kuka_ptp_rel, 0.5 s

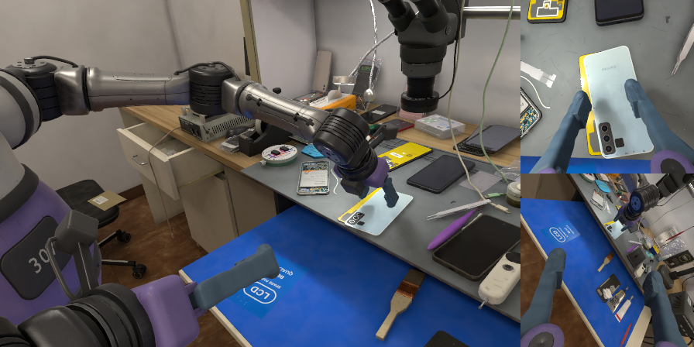R joints 29 28 -12 119 -100 78 -53, 472 -114 200, 30 86 -41, 90 -11 43, 100. L joints 79 24 -89 65 48 -87 -81, 675 283 39, 33 47 -82, 82 -58 0, 46. Torso joints 139. Camera 585 -378 455, -18 87 -47, 98 13 -13

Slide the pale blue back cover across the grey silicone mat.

L: PTP_REL {A1 -1.61, A2 -0.45, A3 -0.35, A4 0.42, A5 -1.00, A6 0.54, A7 1.68}
L: GRIP(21.6)
